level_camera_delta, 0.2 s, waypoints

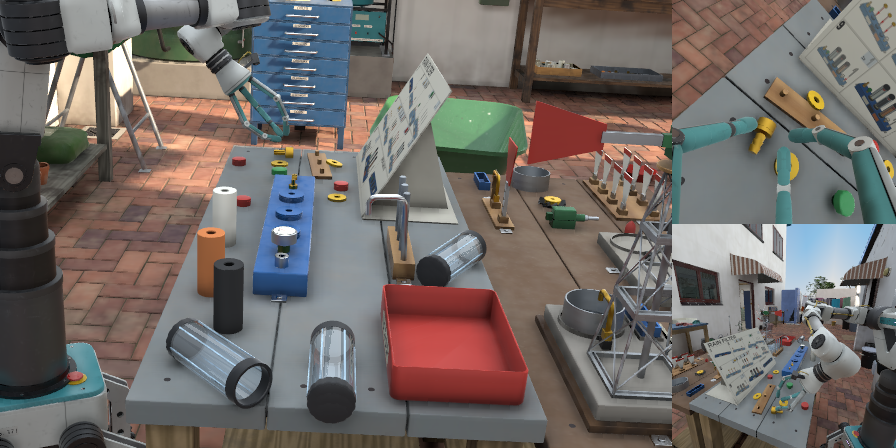R -102 511 1911, 68 73 -6, 13 -20 -97, 31, tips 0 -40 199, 10 6 200, -11 6 200. Base. Camera 574, 2 36 93, 100 -6 0

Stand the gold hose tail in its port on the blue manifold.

R500500500500500500495t500500500i498498500m504498500
